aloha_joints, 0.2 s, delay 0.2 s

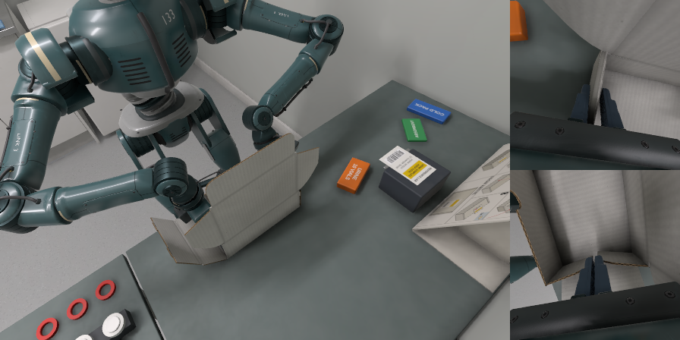R joints 68 38 -79 106 -104 82 -24, 431 -104 73, 1 17 -98, 100 -1 1, 2. L joints 74 37 -101 115 -141 73 88, 458 111 41, 48 -2 -88, -2 -100 1, 17. Torso joints 376. Base. Camera 833 -184 701, -56 31 -77, 60 79 -11
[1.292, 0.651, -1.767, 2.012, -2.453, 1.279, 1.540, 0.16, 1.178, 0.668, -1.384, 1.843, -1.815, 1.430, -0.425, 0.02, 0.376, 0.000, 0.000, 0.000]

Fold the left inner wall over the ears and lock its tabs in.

[1.290, 0.658, -1.769, 2.007, -2.445, 1.272, 1.529, 0.07, 1.174, 0.666, -1.389, 1.835, -1.817, 1.428, -0.428, 0.06, 0.376, 0.000, 0.000, 0.000]
